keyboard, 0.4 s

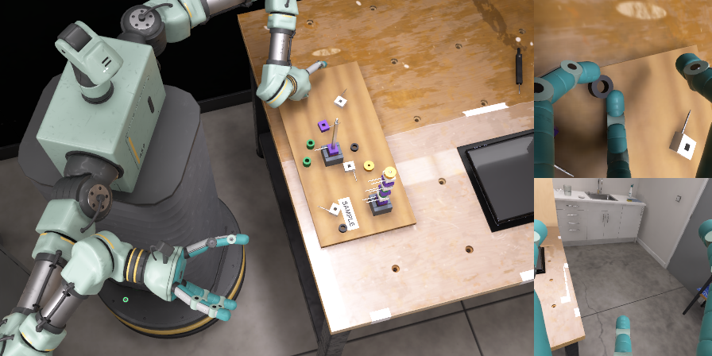R -88 1186 335, 98 7 -20, -21 34 -91, 142, tips 0 -82 147, 71 41 147, -71 41 147. L 79 1715 1086, 40 71 57, 66 -66 36, 55, tips 0 62 147, 34 -13 147, 1 -9 144. Camera 1749, -2 91 41, 100 2 0

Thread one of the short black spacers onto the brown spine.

L> r8 s1
